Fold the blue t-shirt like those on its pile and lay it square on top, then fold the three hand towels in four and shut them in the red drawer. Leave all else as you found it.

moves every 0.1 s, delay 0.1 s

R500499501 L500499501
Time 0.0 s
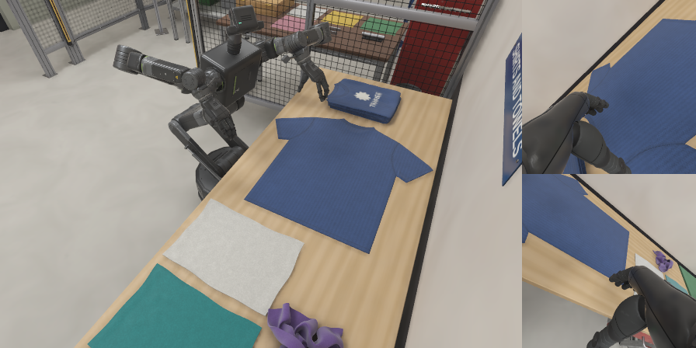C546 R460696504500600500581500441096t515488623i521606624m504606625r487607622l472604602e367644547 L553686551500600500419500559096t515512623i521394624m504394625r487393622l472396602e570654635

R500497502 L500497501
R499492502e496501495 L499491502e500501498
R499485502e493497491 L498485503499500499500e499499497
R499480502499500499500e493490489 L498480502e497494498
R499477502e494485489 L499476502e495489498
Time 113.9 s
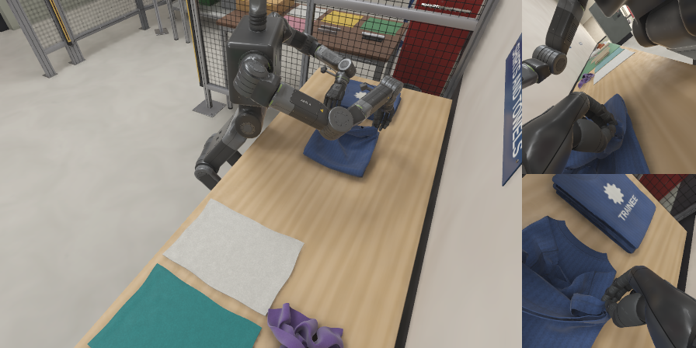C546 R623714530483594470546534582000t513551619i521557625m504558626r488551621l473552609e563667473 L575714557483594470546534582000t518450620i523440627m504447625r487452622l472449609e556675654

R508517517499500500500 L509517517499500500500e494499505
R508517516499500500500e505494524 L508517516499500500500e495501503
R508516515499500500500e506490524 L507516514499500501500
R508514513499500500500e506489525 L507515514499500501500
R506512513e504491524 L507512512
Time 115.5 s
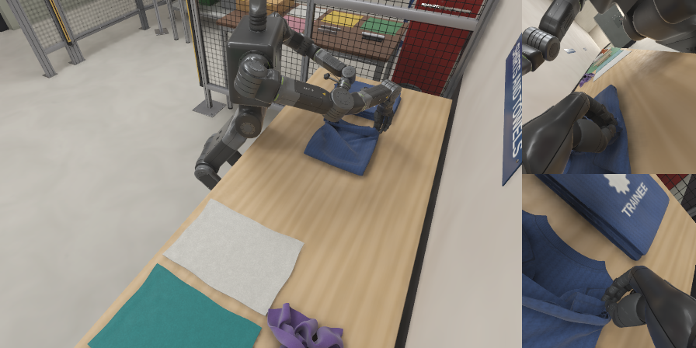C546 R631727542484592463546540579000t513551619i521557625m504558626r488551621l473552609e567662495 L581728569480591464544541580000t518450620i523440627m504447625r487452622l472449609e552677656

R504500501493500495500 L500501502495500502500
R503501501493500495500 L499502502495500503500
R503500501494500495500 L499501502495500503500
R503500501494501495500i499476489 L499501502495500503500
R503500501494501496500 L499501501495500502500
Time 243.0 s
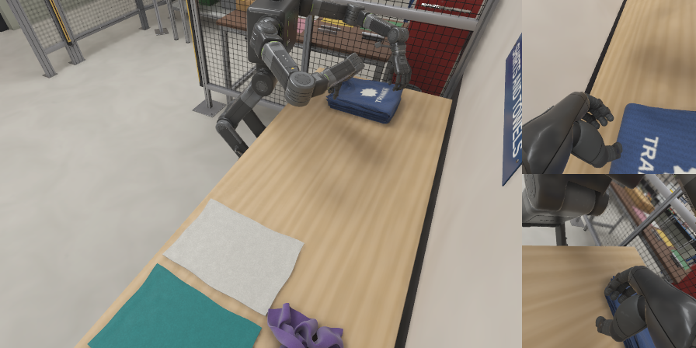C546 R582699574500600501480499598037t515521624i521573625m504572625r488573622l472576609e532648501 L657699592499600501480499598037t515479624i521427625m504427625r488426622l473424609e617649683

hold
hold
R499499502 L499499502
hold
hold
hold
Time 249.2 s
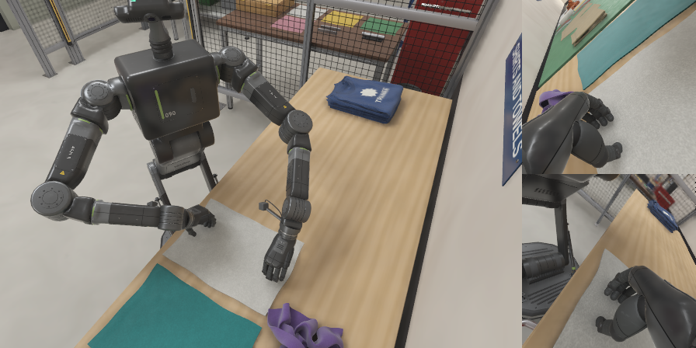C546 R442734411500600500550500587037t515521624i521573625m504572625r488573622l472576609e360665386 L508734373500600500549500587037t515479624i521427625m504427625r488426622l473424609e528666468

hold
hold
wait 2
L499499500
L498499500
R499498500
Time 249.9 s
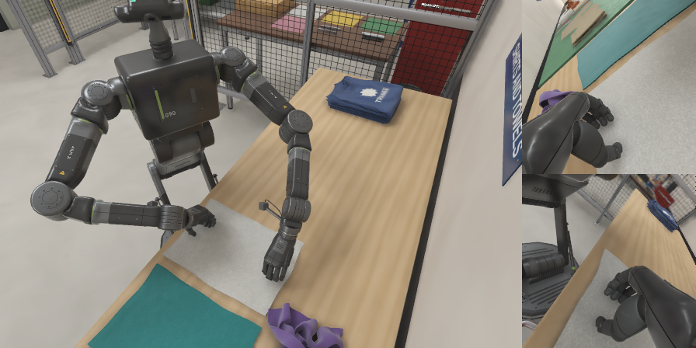C546 R442734411500600500550500587037t515521624i521573625m504572625r488573622l472576609e360665386 L508734373500600500549500587037t515479624i521427625m504427625r488426622l473424609e528666468

hold
R500499501 L500498501
hold
R500500501 L500499501
R500501501 L500501501
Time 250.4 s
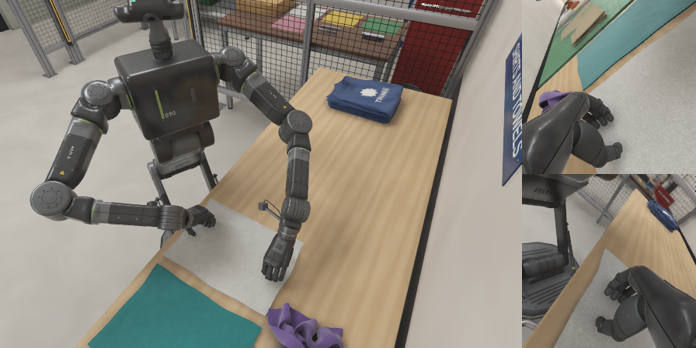C546 R442734411500600500550500587037t515521624i521573625m504572625r488573622l472576609e360665386 L508734373500600500549500587037t515479624i521427625m504427625r488426622l473424609e528666467

R500502501 L500502501
R500503501 L500502501
R500503501 L500503501
R499503501m499501500 L500503501
L500503502
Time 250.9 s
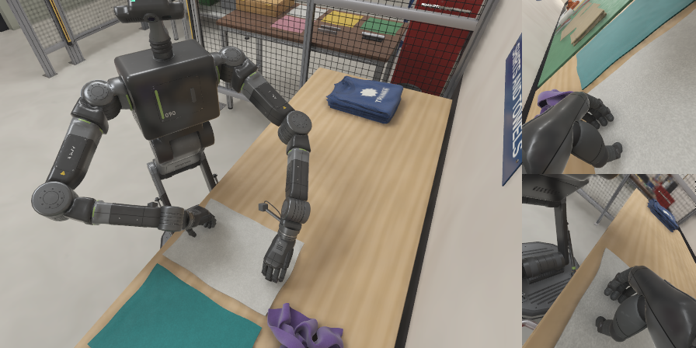C546 R442735411500600500550500587037t515520624i521573625m504572625r488573622l472576609e360665386 L508736373500600500549500587037t515479624i521427625m504428625r488426622l473424609e527667467

Rt500500501 L500503502500501500500m499499501
R500503500i501501501m500502501 Lt500500501
hold
L500503501i501500501
R499502500 Lm500498501
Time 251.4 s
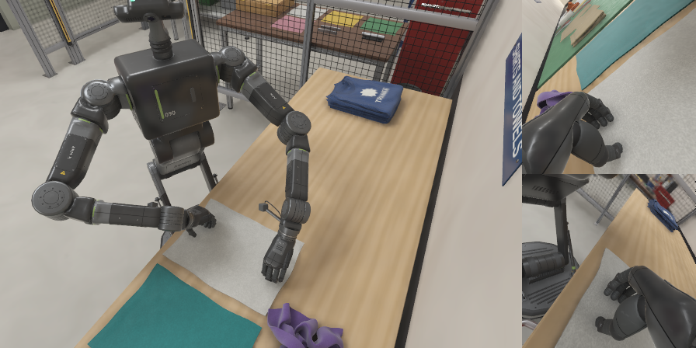C546 R442735411500600500550500587037t515521625i521572626m504572625r488573622l472576609e360665386 L508736373500600500550500587037t515480625i521427625m504428625r488426622l473424609e527667467

Rt499500500 Lt500499500i501499501
hold
Rm499502501
Lm500497501
hold
Ri500501500 Li500498500
Lt499499499
Rt500506500i500494500m500495500r500494500l500495500 L500503502t499493500i500506500m500504500r500506500l500504500
Lt500494500m500505500
Ri500494500m500494500r500494500 Lm500505500r500506500l500504500
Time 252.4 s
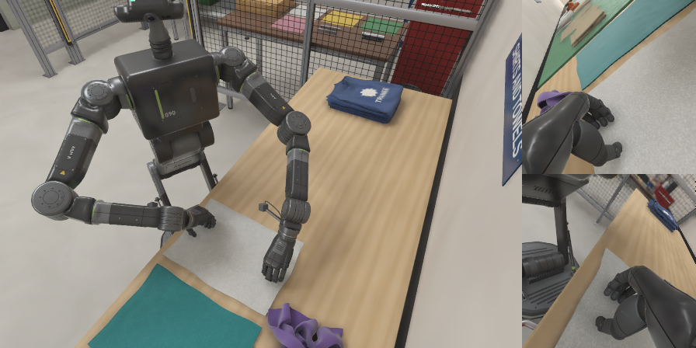C546 R442735411500600500550500587034t515522625i521571626m504571626r488570622l472573609e360665386 L508736373500600500550501587033t515477625i521429626m504429625r487429622l473426609e527667467

Rt500506500i500493500m500495500r500494500l500495500 Lt500494500i500507500m500505500r500506500l500504500
Rt500506500i500493500m500495500r500494500l500495500 Li500507500m500505500r500506500l500505500
Rt500506500i500493500m500495500r500494500l500495500 Lt500494499i500508499m500505500r500506500l500505500
Rt500507499i500492499m500495500r500494500l500494500 Lt500494499i500508499m500505500r500506500l500505500
R499502501t500507499i500492499m500495500r500494500l500494500 Li500508499m500505500r500506500l500505500
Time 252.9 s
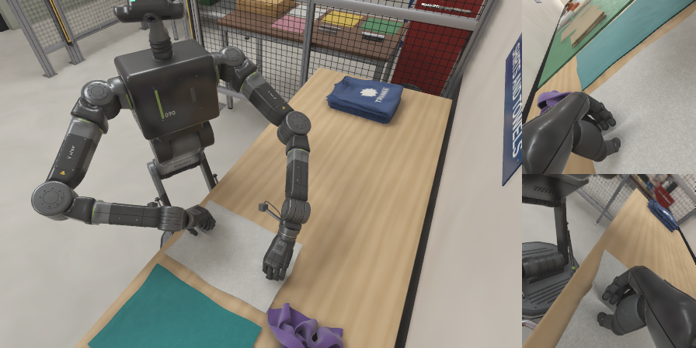C546 R442735411500600500550500587019t515528625i521562626m504563625r488561622l472566609e360665386 L507736373500600500550501587018t515471625i521438626m504437625r488438622l473433609e526667467

Rt500507499i500493499m500495500r500494500l500494500 Lt500496500m500505500r500506500l500506500
Ri500494500m500495500r500494499l501494500 Lt500496500i500506500m500505500r500506500l500506500
Rt501505500i500494500m500495500r500494499l501494500 Lt500496500i500505500m500504500r500506500l500506500
Rt501505500i500494500m500495500r500495500l500494500 Lt500495500i500506500m500504500r500506499l500506500
R499503500t501506500i500493499m500495500r500496500l500494500 Lt500495500i500507499m500504500r500506499l500506500
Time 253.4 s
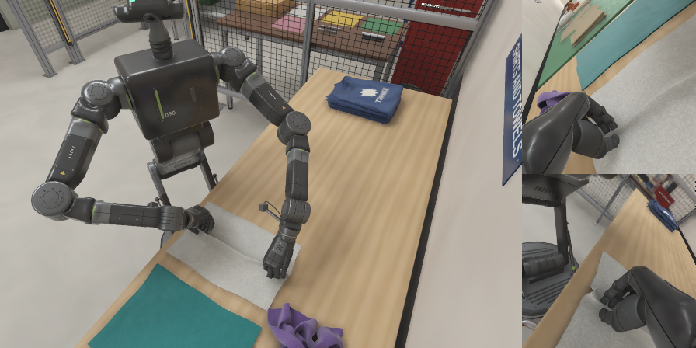C546 R442735411500600500550500587005t515534625i521553626m504555625r488552621l473557610e360665386 L507736373500600500550501587005t515466625i521446626m504444625r487447622l472442610e526667467

R499503500t500508499i500494498m500495500r500496500l500494500 Lt500494500i500507498m500505500r500505500l500506500
Rt500503499i500497499m500494500l500495500 Lt500492499i500504499m500505500l500506500
R499502500t500505499m500496500 Lt500497499m500506500
Rt502522493i499488496m501495497 Lt500494498m500502499
R499503500t504538483i498480491m501491494 L501503502t501477492i498513495m500506496
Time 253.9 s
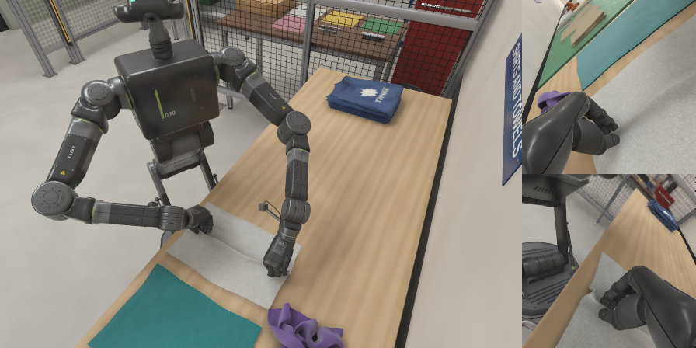C546 R442735411500600500550500587002t515534626i521552626m504551627r488548622l472549610e360665386 L507735373500600500550501587003t515466626i522448626m504448627r487453622l472451610e526667467

Rt507548472i497473486m501487492 Lt504461482i497520491m500509494
Lt506452472i497526486m501513492
R499502501i497473486 L501503502m501513493
hold
Li497527486
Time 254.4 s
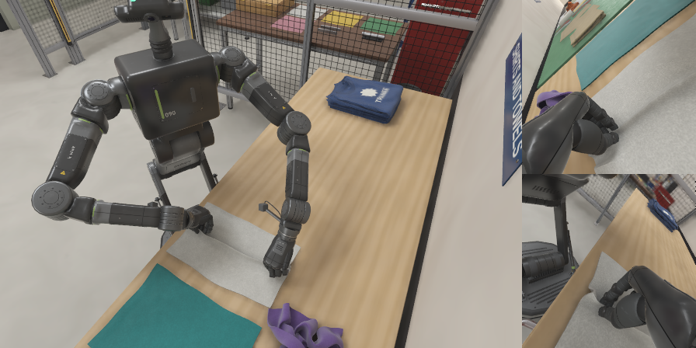C546 R443735411500600500550500587000t516537625i522552626m509552626r488548622l472549610e360665386 L507736373500600500550500587000t515462625i521448626m501449625r487453622l472451610e526667467

Lt506454473m504512494
R498503501
Lm502513493
hold
hold
Li496529485
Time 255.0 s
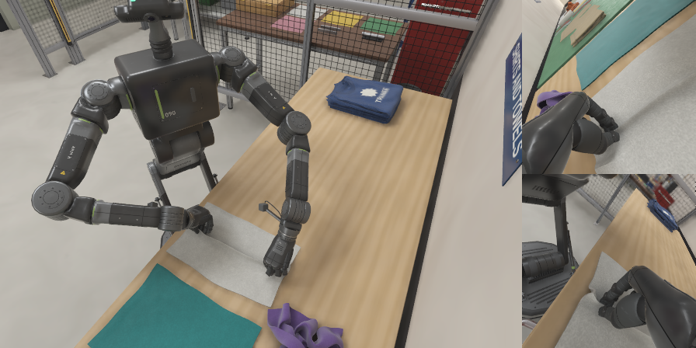C546 R443735411500600500550500587000t516537625i522552626m509552626r488548622l472549610e360665386 L508735373500600500550500587000t517462625i522447626m508448625r487453622l472451610e527667467

L500502502
R498502501
L500503502
hold
R498503501
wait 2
R498494501 L500494502
R498485501 L500485501
R498478501 L501477500
R498474501 L501473500
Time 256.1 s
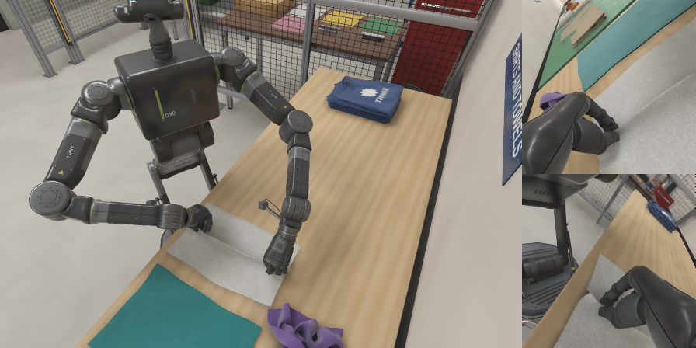C546 R442731411500600500550500587000t516537625i522552626m509552626r488548622l472549610e359664386 L507732373500600500550500586000t517462625i522447626m508448625r487453622l472451610e528666468

R498472501 L500471501
R498471501 L501470500
R499471500 L501469499
R499470500e498485496 L500469499e506482499
R499470500e498484496 L500469499
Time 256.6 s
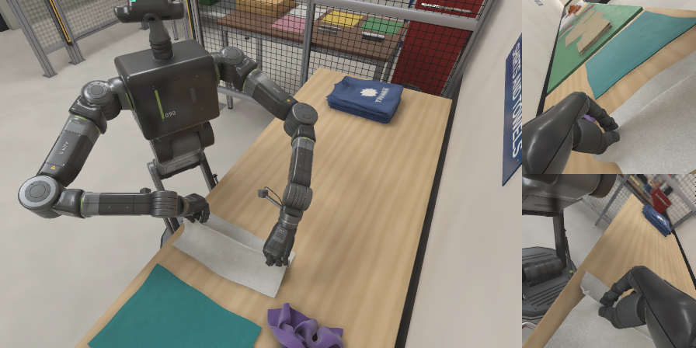C546 R442717410500600500550500587000t516537625i522552626m509552626r488548622l472549610e357658384 L507717372500600500550500586000t517462625i522447626m508448625r487453622l472451610e532660468

R498471500 L501470499
R498473500 L500471499
R498474500 L500472499
R499476500 L500474499
R499478500 L501477499
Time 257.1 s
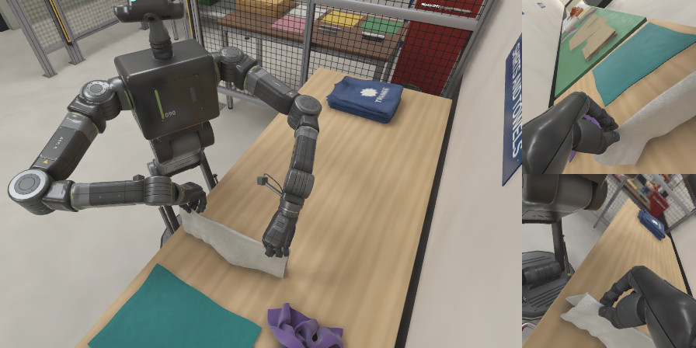C546 R441702410500600500550500587000t516537625i522552626m509552626r488548622l472549610e355651383 L507703372500600500550500587000t517462625i522447626m508448625r487453622l472451610e534652468

R499487500 L501486499
R499495501 L501494500
hold
L501498501500499499500
hold
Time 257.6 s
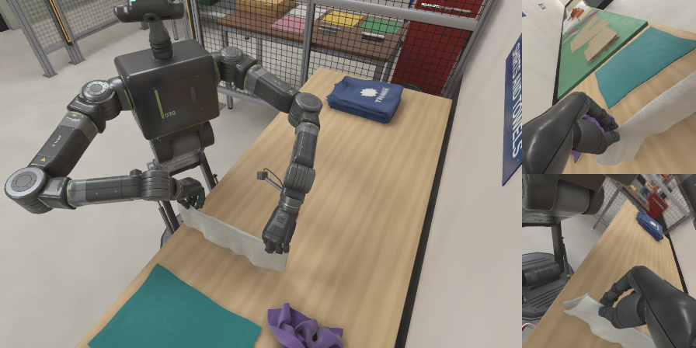C546 R441698409500600500550500587000t516537625i522552626m509552626r488549622l472549610e355649382 L507698371500600500550500587000t517462625i522447626m508448625r487453622l472451610e534649467

hold
hold
hold
hold
hold
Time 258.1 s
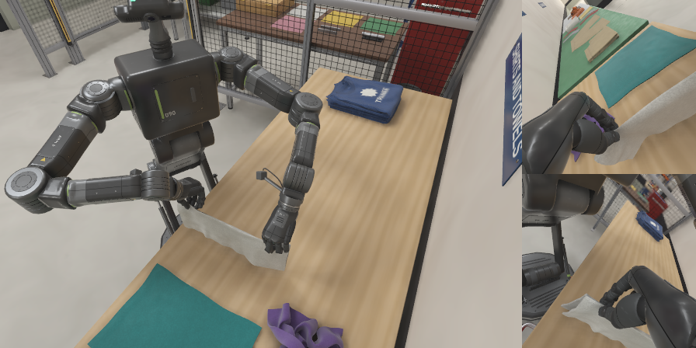C546 R441698409500600500550500587000t516537625i522552626m509552626r488549622l472549610e355649382 L507698371500600501550499587000t517462625i522447626m508448625r487453622l472451610e534649467

hold
hold
hold
hold
hold
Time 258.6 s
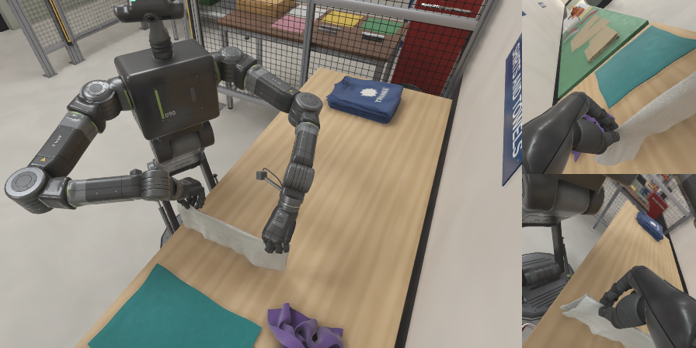C546 R441698409500600500550500587000t516537625i522552626m509552626r488549622l472549610e355649382 L507698371500600501550499587000t517462625i522447626m508448625r487453622l472451610e534649467

hold
hold
hold
hold
hold
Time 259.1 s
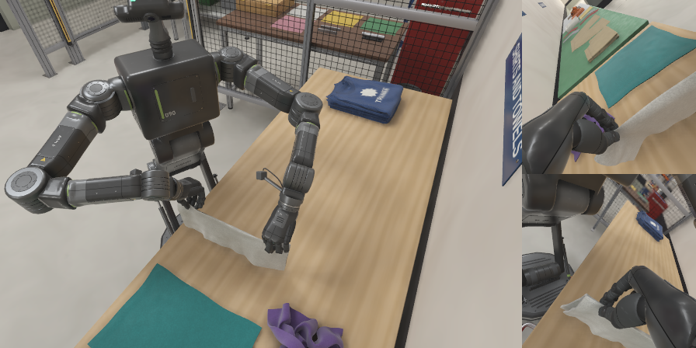C546 R441698409500600500550500587000t516537625i522552626m509552626r488549622l472549610e355649382 L507698371500600501550499587000t517462625i522447626m508448625r487453622l472451610e534649467

hold
hold
hold
hold
hold
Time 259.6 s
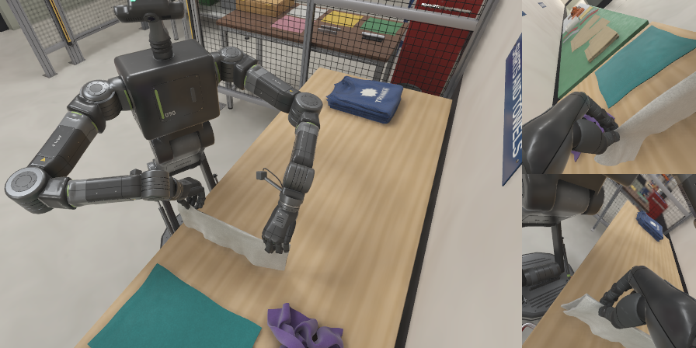C546 R441698409500600500550500587000t516537625i522552626m509552626r488549622l472549610e355649382 L507698371500600501550499587000t517462625i522447626m508448625r487453622l472451610e534649467

R500500502 L502499501499500500500
R503504506498500501500 L504503506498500501500
R506508511496500502500 L507506512496500502500
R508510515495499503500 L510509516494499503500
R509511516495499503500 L511510517494499503500
R509513517494499503500 L510512518494499503500
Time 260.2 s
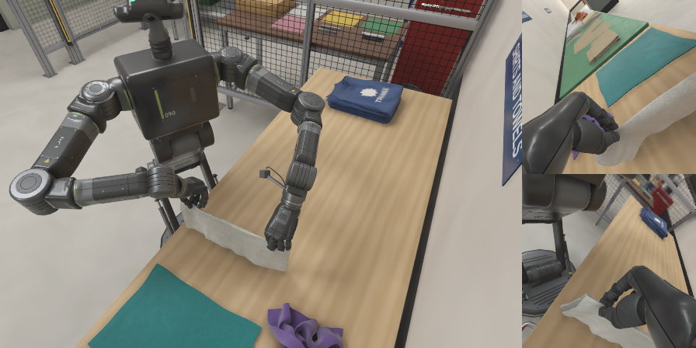C546 R443700413497600496549505587000t516537625i522552626m509552626r488548622l472549610e359650381 L509700375498600495549505587000t517462625i522447626m508448625r487453622l472451610e538652473

R508514517494500503500e521500497 L510512518494499503500
R508514518494500503500 L510514518493500504500
R509515518493500504500 L511515518493500504500
R509517519493500504500 L511516518493500504500
R510518519493500504500 L511517518493500503500e505512526
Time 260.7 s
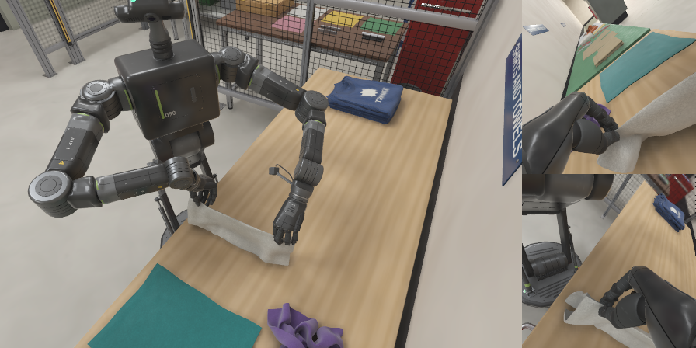C546 R447708421491598485548518586000t516537625i522551626m509552626r488548622l472549610e370651380 L513708384491598484548518586000t517462625i522447626m508448626r487453622l472451610e543660487

R509519520493500503500 L510518519493500504500
R509519519493500503500 L509518518492500504500
R509518520492499504500 L510518518492500504500
R509517520492500504500 L510518518493500504500
R510517520493500504500 L511517519493500504500
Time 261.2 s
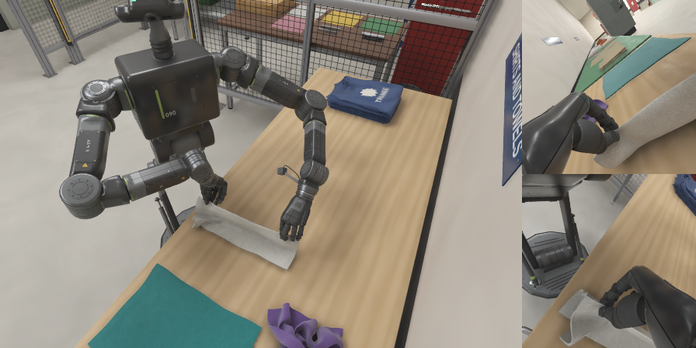C546 R452718430484595472546532583000t516537625i522551626m509552626r488548622l472549610e386655382 L518717393484595472546533582000t517462625i522447627m509448626r487453622l472451610e544668501

R509517520493500504500 L510516519493500504500
R509517520493500503500 L510515519493500504500
R508516520493500503500 L509515518493500504500
R509515519493500503500 L509514518493499503500
R509514518494500503500 L509513517493499503500
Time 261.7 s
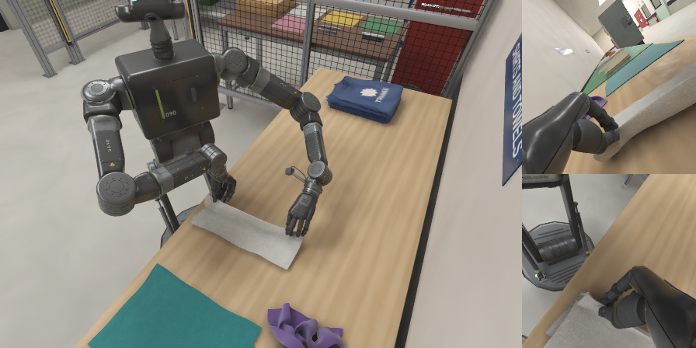C546 R457726439477589460543546578000t516537625i522551626m509552626r488548622l472549610e404660387 L524726402477589460543546578000t518462625i522447627m509448626r487453622l472451610e540678513

R508512518495500503500 L509511516494500503500
R507511518495500502500 L508510516495500503500
R507510517496500502500 L507508515496500502500e494507511
R506509516496499502500 L506508513496500502500e496505509
R504505510 L504504507e497503504
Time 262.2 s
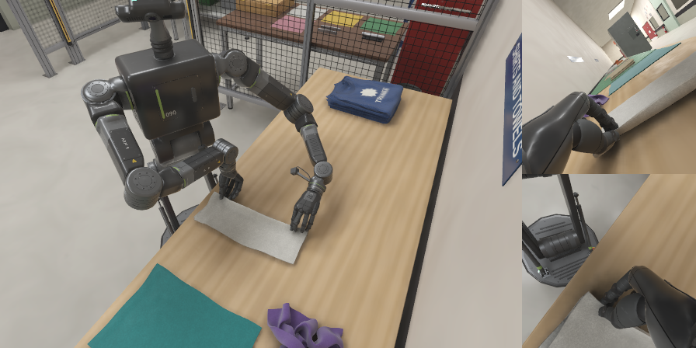C546 R462733448472583452541556572000t516537625i522551626m509552626r488548622l472549610e417664396 L529733411473583451540556573000t518461625i522446627m509447626r487453622l472451610e535684522

L501501503
hold
hold
R498499501t505546473 Lt504456474i496529486r500499500
R499498502t503533483i498484492m496493495r499505501l499506501 L499498500t502468484i497518492m496507495r499493501l499494501
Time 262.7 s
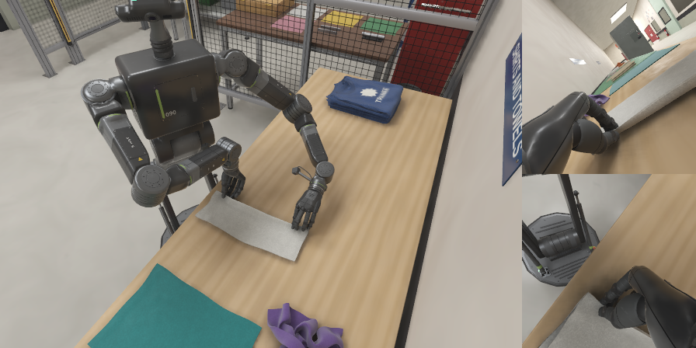C546 R463734450472582450539558572000t516537625i522551626m509552626r488548622l472549610e420664398 L530734413472582449539558571000t518461625i522446627m509447626r487453622l472451610e535685523

Rt500506496i500504499m495509499r499517501l498515501 L500497501t499495496i499498498m497493498r499484501l498485501
R500497502t499486499i500520499m498516499r500521501l500523500 L500496501t498515499i499483499m498484499r499477500l500478500
Rt500481500i501520499m498520500r500519499l501522499 L499496501t497521500i497481499m499485500r500484499
R500497501t500480501i500519499m499515500r501511499l502513499e500504502 L499497501t498522501i497481499m498483501r501491499
R500497501t500491500i500507500m499507500l501505499e498508502 L499497501t499509500i499492499m498492500r501494499l501494499
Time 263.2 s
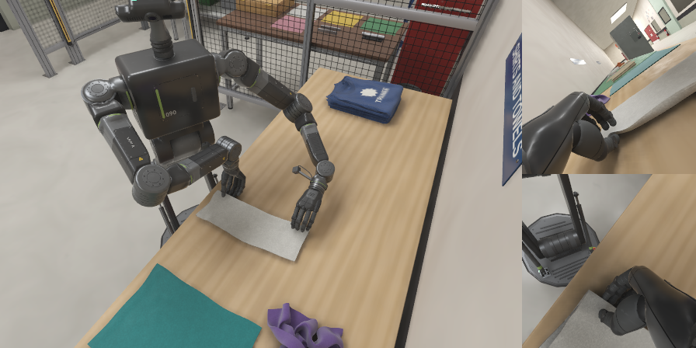C546 R464733451472582450539558572024t515528624i521567625m505567625r487568623l471571610e420664399 L530733413472582449539558571022t516471624i522433626m505434625r486432622l471431610e535685523

R499497501t500499500i500501500e498509503 L499497501t500502500i500499500m499497500
R499497501 L500497501m500501500
Rm500499500 L500497501
R500498501 L499498501i500501500
hold
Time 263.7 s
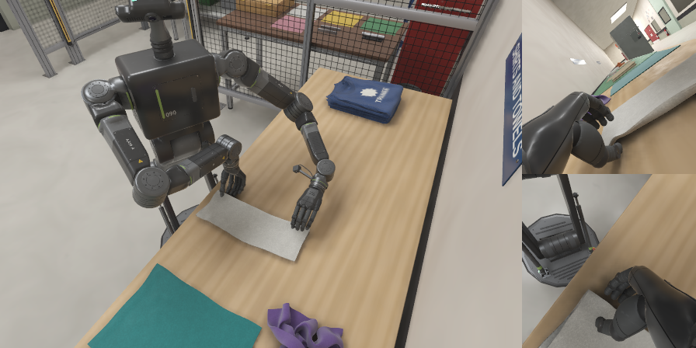C546 R464732451472582450539557572038t515520624i521574625m504574625r488573622l472575609e419667399 L531732414472582449539558571038t515480624i521426626m504427625r487426621l472425609e536684524

R499499500
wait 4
R498500499 L498499499
hold
hold
hold
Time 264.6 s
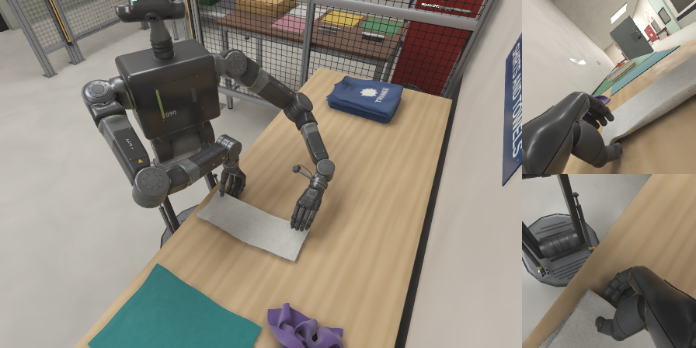C546 R464732451472582450539558572038t515520624i521574625m504573625r488573622l472575609e419667399 L530732414472582449539558571038t515480624i521427625m504427625r487426621l472425609e536684524

R502486506e502507505 L502486506
R504473510501500500500e502512509 L504473510501500499500
R502469506504500498500e494512503 L502468505504500498500
R497471495507500496500e484504491 L496470496508500496500
R490472481510500494500 L489472484511500494500
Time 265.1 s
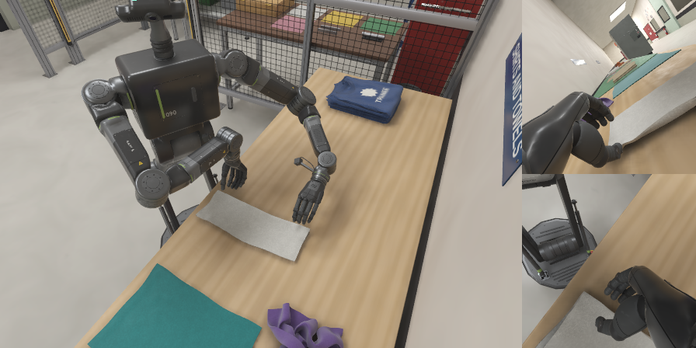C546 R465724454473584452540555573038t515520624i521573625m504573625r488573622l472575609e418671401 L532724416473583451540555573038t515480624i521427625m504427625r487426621l472425609e539678528

R485473472512500493500 L485472475513500493500
R482476466513500493500 L482475469513500493500
R481479465513500493500 L481477467513500493500
R481481465512500493500 L480480467512500493500
R481482465511501494500 L481481466511500493500
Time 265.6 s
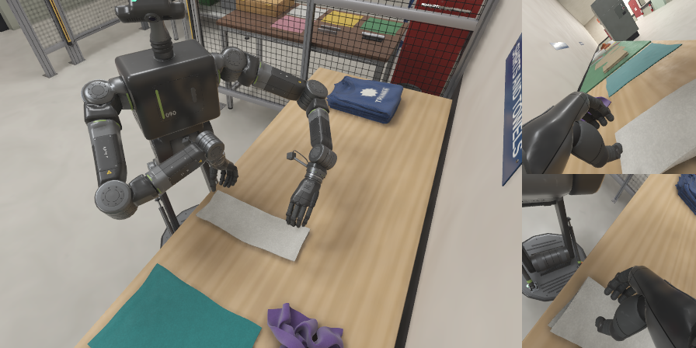C546 R458711440485595471546533583038t515520624i521573625m504573625r488573622l472575609e395668388 L524711404484594471546533583038t515480624i521427625m504427625r487426621l472425609e547664513

R481485466510501495500 L480484465510500494500
R481487465510501495500 L479485463510500494500e490485448
R480489465509500495500 L479488463509500495500e486485448
R480491466508500495500 L479489463508500495500
R481493468508501496500 L479492465508501495500
